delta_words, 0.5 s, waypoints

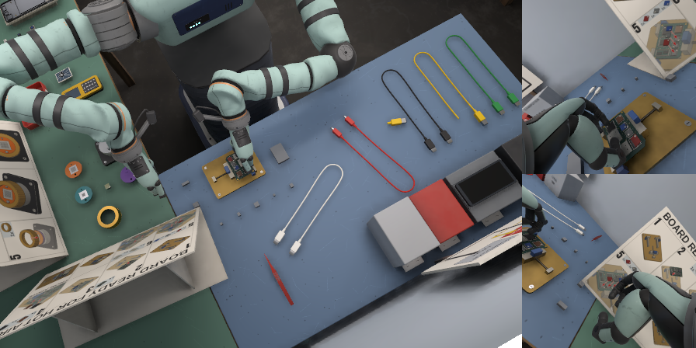R -332 907 254, 0 100 0, 42 0 -91, 15, tips 14 20 91, 14 59 92, 5 37 62. L -144 970 321, -14 98 -14, -48 6 88, 14, tips 15 -21 90, 14 -58 92, 5 -37 60. Base. Camera 1000, -9 95 28, 100 10 0

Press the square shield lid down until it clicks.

R right 0 tipaway 0 open 1t500500500i500500500m500500500 L left 25 up 1 away 16 tipaway 6 close 1t500501500i500500500m500501503 B500500500
